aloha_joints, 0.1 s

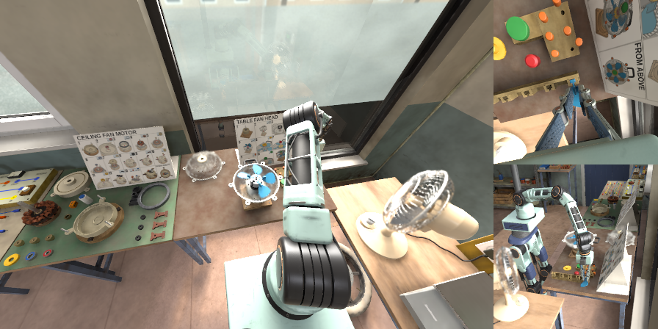R joints 15 72 -36 62 41 57 37, 571 -340 68, 0 -1 -100, 100 1 0, 14. Torso joints 456. Base. Camera -3 121 789, 65 -12 -75, -18 -98 0
[0.254, 1.261, -0.624, 1.077, 0.711, 1.003, 0.654, 0.10, 0.456, 0.000, 0.000, 0.000]

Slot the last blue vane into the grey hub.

[0.254, 1.261, -0.624, 1.077, 0.711, 1.003, 0.654, 0.00, 0.456, 0.000, 0.000, 0.000]
